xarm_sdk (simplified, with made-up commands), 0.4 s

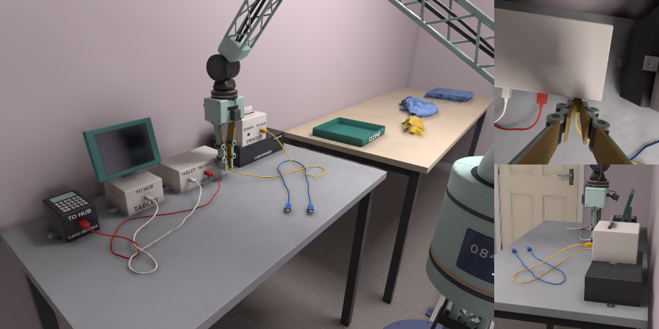R 226 -808 886, 0 1 -100, -100 -1 0, 16. Camera 1011 -2 1358, -69 -61 -39, -67 74 1
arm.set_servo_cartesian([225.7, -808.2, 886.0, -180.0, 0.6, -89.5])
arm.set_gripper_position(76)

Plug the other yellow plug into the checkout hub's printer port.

arm.set_servo_cartesian([226.4, -821.8, 886.1, -179.9, 0.1, -89.5])
arm.set_gripper_position(0)
